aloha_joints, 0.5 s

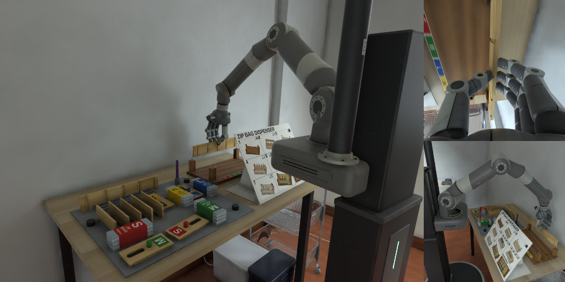R joints 17 48 18 82 -29 48 -17, 750 -47 157, 19 3 -98, 97 17 19, 4, tips 0 -15 175, 30 12 178, 0 13 178, -30 13 178. Torso joints 764. Base. Camera -404 749 493, 81 -54 -24, -55 -84 2
[0.297, 0.841, 0.320, 1.438, -0.506, 0.832, -0.290, 0.03, 0.000, -0.015, 0.175, 0.030, 0.012, 0.178, 0.000, 0.013, 0.178, -0.030, 0.013, 0.178, 0.764, 0.000, 0.000, 0.000]

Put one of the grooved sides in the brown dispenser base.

[0.284, 0.865, 0.313, 1.403, -0.515, 0.874, -0.302, 0.00, 0.000, 0.007, 0.165, 0.030, 0.001, 0.173, 0.000, 0.001, 0.173, -0.030, 0.001, 0.173, 0.764, 0.000, 0.000, 0.000]
